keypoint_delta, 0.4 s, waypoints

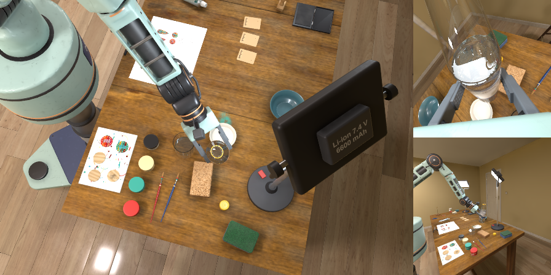R 37 880 250, 48 67 -57, -85 19 -50, 59. Camera 1980, 0 95 32, 100 0 0

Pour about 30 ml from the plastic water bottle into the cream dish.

R515514581507507535521526543
